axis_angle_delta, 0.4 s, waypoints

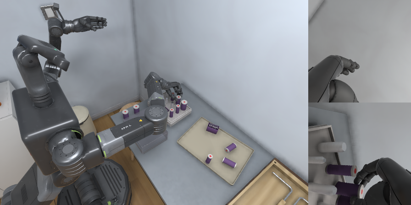R 687 -67 98, 23 -62 -75, 95 31 3, 23, tips 15 29 124, 24 67 125, 6 68 125, -10 43 56, -22 42 51. L 438 344 471, 62 -78 -12, -79 -62 -4, 96, tips 15 12 123, 21 -106 124, 4 -106 125, -13 -107 122, -28 -104 102. Base. Camera 118 -588 823, 42 56 -71, 80 -59 0

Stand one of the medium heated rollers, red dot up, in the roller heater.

right position: 0.1 0.0 -0.6; rotation: -0.07 -0.61 0.79 0.1; gripper: 2.7; thumb: 0.0 -0.3 0.0; index: 0.0 0.1 0.0; middle: 0.0 0.1 0.0; ring: 0.0 0.0 0.0; little: 0.1 -0.1 0.1
left position: 0.0 0.0 0.0; rotation: 0.44 -0.32 0.84 0.3
base: 0.0 -0.1 0.0
